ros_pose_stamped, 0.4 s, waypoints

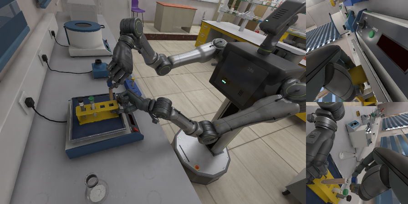R 854 -51 282, 64 5 -77, -9 100 -1, 5, tips 19 40 147, 25 71 149, 8 53 74, -12 51 67, -26 50 60. L 852 -54 132, 96 -7 -28, 8 100 0, 12, tips 18 -35 146, 18 -75 147, 7 -54 74, -12 -51 66, -26 -50 60. Camera 913 439 623, -36 -66 -66, -92 37 14
right_pose: {position: {x: 0.8542, y: -0.0514, z: 0.2821}, orientation: {x: -0.041, y: 0.939, z: 0.012, w: 0.341}}
right_gripper: {position: 0.0047}
right_thumb: {thumb_x: 0.0187, thumb_y: 0.0397, thumb_z: 0.1472}
right_index: {index_x: 0.0245, index_y: 0.0711, index_z: 0.1494}
right_middle: {middle_x: 0.0080, middle_y: 0.0533, middle_z: 0.0741}
right_ring: {ring_x: -0.0118, ring_y: 0.0509, ring_z: 0.0666}
right_little: {little_x: -0.0261, little_y: 0.0497, little_z: 0.0604}
left_pose: {position: {x: 0.8520, y: -0.0543, z: 0.1318}, orientation: {x: 0.031, y: 0.798, z: -0.022, w: 0.601}}
left_gripper: {position: 0.0118}
left_thumb: {thumb_x: 0.0179, thumb_y: -0.0351, thumb_z: 0.1459}
left_index: {index_x: 0.0183, index_y: -0.0754, index_z: 0.1470}
left_middle: {middle_x: 0.0075, middle_y: -0.0539, middle_z: 0.0741}
left_ring: {ring_x: -0.0119, ring_y: -0.0514, ring_z: 0.0663}
left_little: {little_x: -0.0262, little_y: -0.0498, little_z: 0.0603}

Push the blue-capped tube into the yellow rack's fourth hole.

right_pose: {position: {x: 0.8546, y: -0.0524, z: 0.2799}, orientation: {x: -0.055, y: 0.937, z: -0.027, w: 0.345}}
right_gripper: {position: 0.0000}
right_thumb: {thumb_x: 0.0222, thumb_y: 0.0659, thumb_z: 0.1367}
right_index: {index_x: 0.0237, index_y: 0.0440, index_z: 0.1376}
right_middle: {middle_x: 0.0079, middle_y: 0.0534, middle_z: 0.0746}
right_ring: {ring_x: -0.0119, ring_y: 0.0512, ring_z: 0.0665}
right_little: {little_x: -0.0254, little_y: 0.0493, little_z: 0.0606}
left_pose: {position: {x: 0.8520, y: -0.0545, z: 0.1319}, orientation: {x: 0.031, y: 0.798, z: -0.022, w: 0.601}}
left_gripper: {position: 0.0000}
left_thumb: {thumb_x: 0.0194, thumb_y: -0.0569, thumb_z: 0.1399}
left_index: {index_x: 0.0218, index_y: -0.0536, index_z: 0.1398}
left_middle: {middle_x: 0.0074, middle_y: -0.0535, middle_z: 0.0749}
left_ring: {ring_x: -0.0121, ring_y: -0.0517, ring_z: 0.0659}
left_little: {little_x: -0.0253, little_y: -0.0490, little_z: 0.0609}
